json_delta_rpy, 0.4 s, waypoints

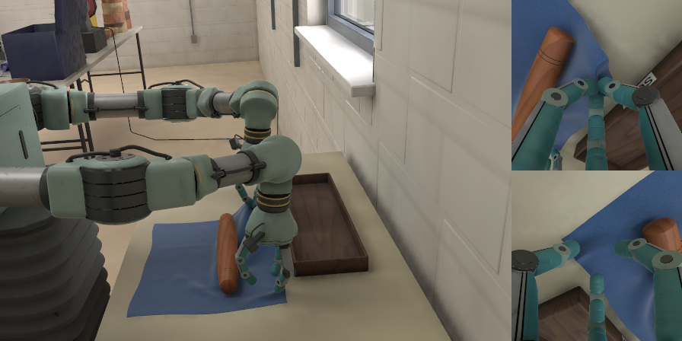R 606 -137 38, -10 -1 -99, -57 82 5, 44, tips 0 -30 147, 26 15 147, -26 15 147. L 579 123 74, -10 -1 -99, 40 91 -5, 0, tips 0 10 147, 5 -3 147, -5 -4 148. Base. Camera 621 -957 596, -3 92 -38, 100 1 -6

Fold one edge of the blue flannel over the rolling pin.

{"right": {"position": {"x": 7.5, "y": 2.3, "z": -24.8}, "rotation": {"roll": 0.0, "pitch": 0.2, "yaw": 6.8}, "thumb": {"thumb_x": 0.0, "thumb_y": -0.4, "thumb_z": 0.0}, "index": {"index_x": -0.5, "index_y": -0.3, "index_z": 0.0}, "middle": {"middle_x": -0.7, "middle_y": -0.2, "middle_z": 0.0}}, "left": {"position": {"x": 0.2, "y": 0.1, "z": -0.1}, "grip": 0.20, "thumb": {"thumb_x": 0.0, "thumb_y": -23.9, "thumb_z": -14.5}, "index": {"index_x": -27.3, "index_y": 15.5, "index_z": -22.5}, "middle": {"middle_x": 27.9, "middle_y": 17.3, "middle_z": -24.4}}, "base": {"forward": 0.1, "left": 0.0, "turn_left": 0.0}}
